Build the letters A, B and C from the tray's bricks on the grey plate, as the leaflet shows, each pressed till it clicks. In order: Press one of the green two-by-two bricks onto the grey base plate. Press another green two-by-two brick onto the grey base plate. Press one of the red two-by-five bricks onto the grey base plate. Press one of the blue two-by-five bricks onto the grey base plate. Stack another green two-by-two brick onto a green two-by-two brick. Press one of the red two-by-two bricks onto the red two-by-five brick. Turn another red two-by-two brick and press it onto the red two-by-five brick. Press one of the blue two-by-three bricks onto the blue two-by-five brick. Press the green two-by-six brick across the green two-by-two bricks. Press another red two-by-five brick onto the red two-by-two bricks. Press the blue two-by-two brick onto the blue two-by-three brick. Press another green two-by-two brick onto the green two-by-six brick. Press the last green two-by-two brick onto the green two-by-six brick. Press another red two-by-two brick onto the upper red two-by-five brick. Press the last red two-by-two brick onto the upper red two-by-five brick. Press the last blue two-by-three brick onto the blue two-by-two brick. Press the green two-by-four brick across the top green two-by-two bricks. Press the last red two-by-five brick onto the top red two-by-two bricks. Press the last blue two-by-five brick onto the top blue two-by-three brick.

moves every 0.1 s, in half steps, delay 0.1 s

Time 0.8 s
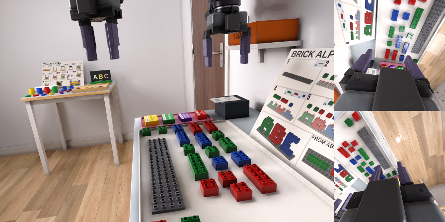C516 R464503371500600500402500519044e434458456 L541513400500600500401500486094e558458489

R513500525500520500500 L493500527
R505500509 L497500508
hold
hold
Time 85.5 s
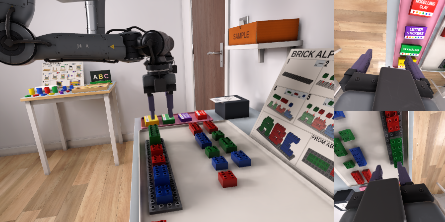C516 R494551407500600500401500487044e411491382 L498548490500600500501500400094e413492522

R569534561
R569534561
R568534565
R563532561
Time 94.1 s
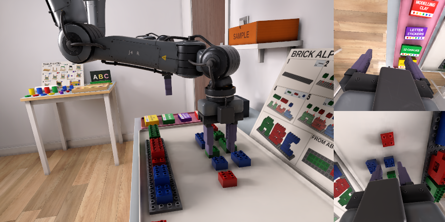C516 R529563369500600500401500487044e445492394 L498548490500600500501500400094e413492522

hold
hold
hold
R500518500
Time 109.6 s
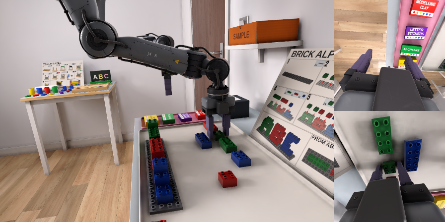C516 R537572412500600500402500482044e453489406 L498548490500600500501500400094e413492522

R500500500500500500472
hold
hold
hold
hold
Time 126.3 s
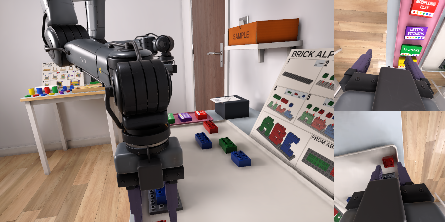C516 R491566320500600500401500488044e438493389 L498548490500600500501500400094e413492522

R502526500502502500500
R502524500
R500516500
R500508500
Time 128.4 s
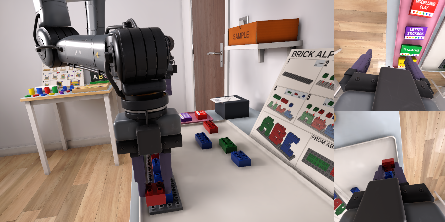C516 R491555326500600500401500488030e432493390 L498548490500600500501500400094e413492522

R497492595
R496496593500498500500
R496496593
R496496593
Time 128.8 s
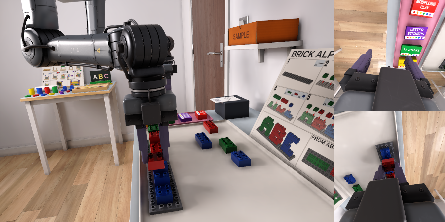C516 R490552345500600499401500488030e419493396 L498548490500600500501500400094e413492522

R498500587
R499506564
R500510538
R500506518
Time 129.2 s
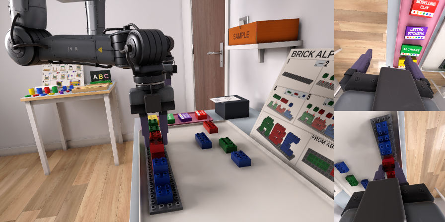C516 R490553364500600499401500487030e409491397 L498548490500600500501500400094e413492522

R501502506
hold
hold
R500506498
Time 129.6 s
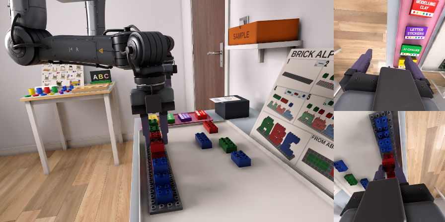C516 R490553365500600500401500487030e409491398 L498548490500600500501500400094e413492522

R500510496
R498506498
R496504500
R500502502
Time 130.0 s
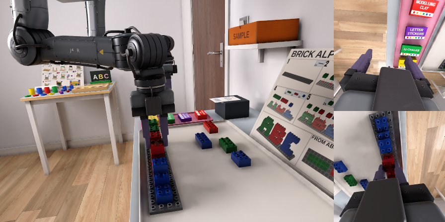C516 R490555365501600500401501487030e409491399 L498548490500600500501500400094e413492522

R506502499
R504504500
R500506500500498500500
R498510500
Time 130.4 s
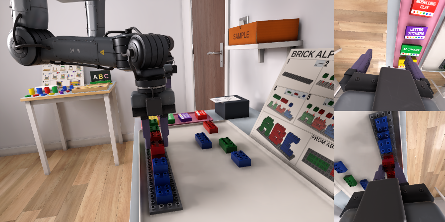C516 R490555365500600500401500487030e410491398 L498548490500600500501500400094e413492522

R498512502
R498512502
hold
hold
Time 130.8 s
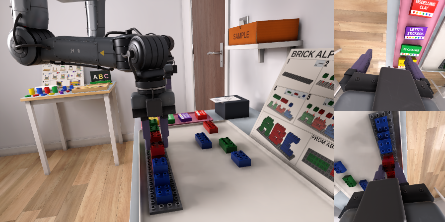C516 R490555365500600500401500487030e410491399 L498548490500600500501500400094e413492522

R500506500
R500502500502500500514
R500500500
hold
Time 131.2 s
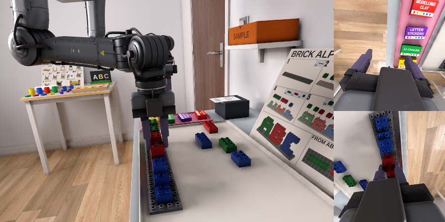C516 R490555365500600500401500487030e410491399 L498548490500600500501500400094e413492522

hold
hold
hold
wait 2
R502480500
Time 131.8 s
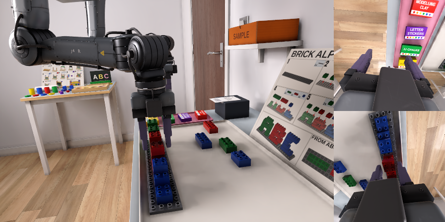C516 R490555365500600501401500487044e410491399 L498548490500600500501500400094e413492522

R506458499
R527448503
R551450508
R576484514
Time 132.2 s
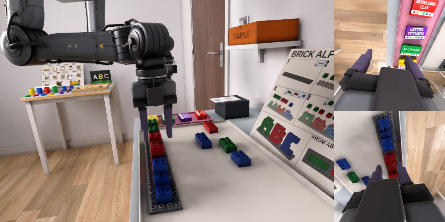C516 R491549365500600500401500487044e410491392 L498548490500600500501500400094e413492522

R591524518500500500500
R597540519
R595542520
R594542516
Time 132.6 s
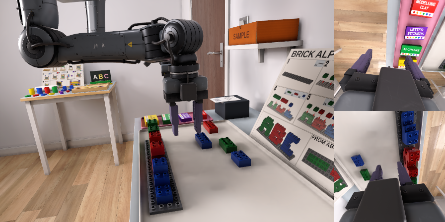C516 R511550369499600500401499486044e426493389 L498548490500600500501500400094e413492522

R595542518
R595542518
R589542518
R566538513
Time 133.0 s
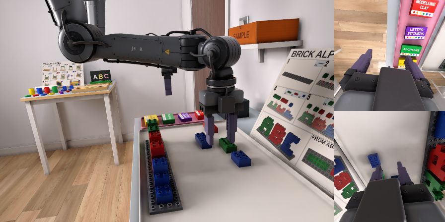C516 R532560372499600500401499487044e449491394 L498548490500600500501500400094e413492522

R541530507
R516518502
R504506500
hold
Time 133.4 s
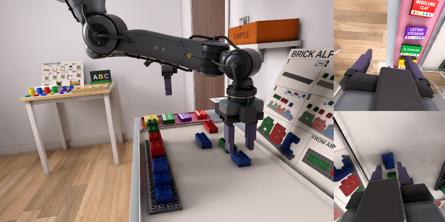C516 R543566374499600500401499487044e461487396 L498548490500600500501500400094e413492522

hold
R500518500
R500534502
R500530502
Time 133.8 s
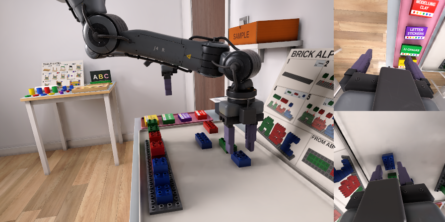C516 R543568374500600500401500487044e461487396 L498548490500600500501500400094e413492522

R500520500
hold
R500502500
R500500500500500500472
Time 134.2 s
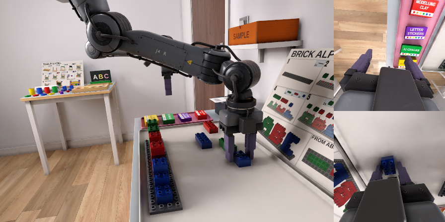C516 R543573374500600500401500486044e463486397 L498548490500600500501500400094e413492522

hold
hold
hold
hold
hold
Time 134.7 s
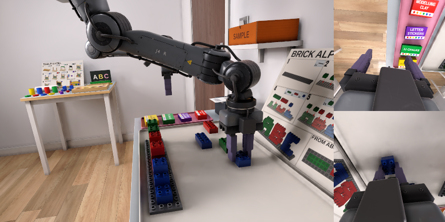C516 R543573374500600500401500486031e463486397 L498548490500600500501500400094e413492522

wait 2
R500480500
R494458497
R468450485
R437450473
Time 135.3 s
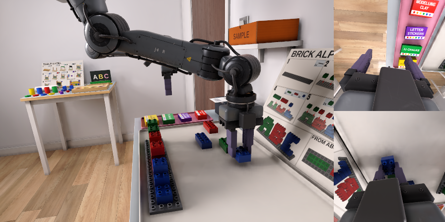C516 R542568374500600500401500486030e461487396 L498548490500600500501500400094e413492522

R415460463500500500500
R409468458
R407472456
R407474456
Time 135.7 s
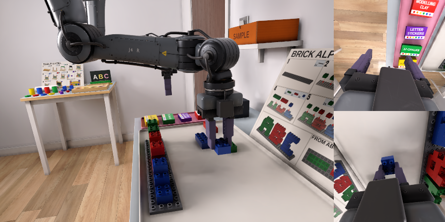C516 R526558367501600500401501486030e442492393 L498548490500600500501500400094e413492522

R405474456
R407474458
R407478458
R413486459
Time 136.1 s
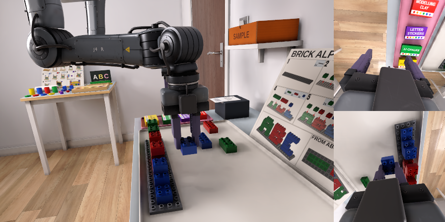C516 R505552357501600500401501486030e424493392 L498548490500600500501500400094e413492522

R443510474
R475530489
R496524498
hold
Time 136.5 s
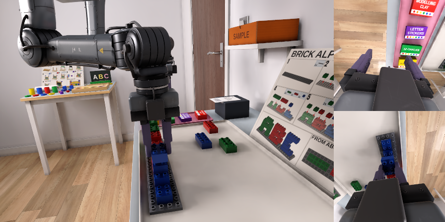C516 R492554352500600500401500487030e417492398 L498548490500600500501500400094e413492522

hold
hold
R500504500500498500500
R500508500
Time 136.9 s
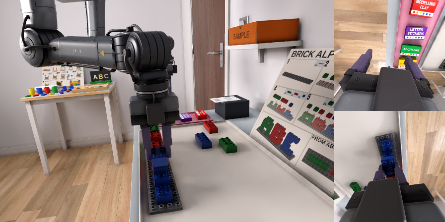C516 R491555351500600500401500486030e417492398 L498548490500600500501500400094e413492522

R498506500
R496502502
R500502500
R508502497
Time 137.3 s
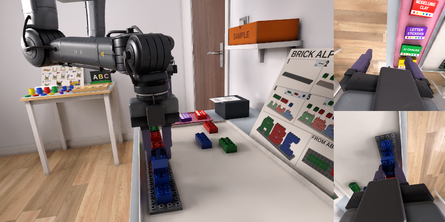C516 R491556352500600500401500486030e417492399 L498548490500600500501500400094e413492522

R506504497
R500506500
R496512502
R496518502
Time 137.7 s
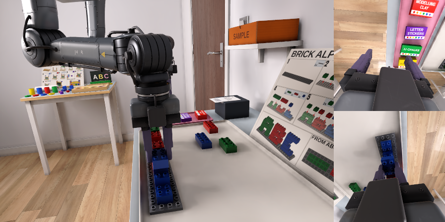C516 R492556351500600500401500486030e418492399 L498548490500600500501500400094e413492522

R494518503
hold
hold
R498508502
R500502500500500500514
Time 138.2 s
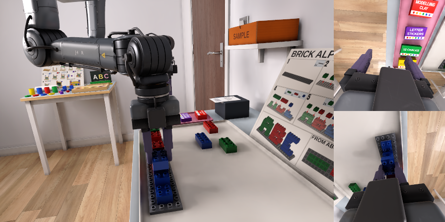C516 R492557351500600500401500486030e418492399 L498548490500600500501500400094e413492522

R500500500
hold
hold
hold
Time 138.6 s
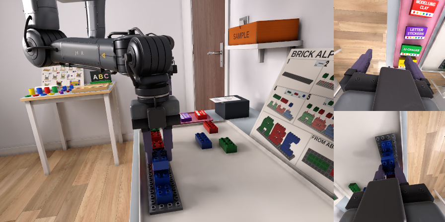C516 R492557351500600500401500486030e418492399 L498548490500600500501500400094e413492522

hold
hold
hold
R500482500
R500460500
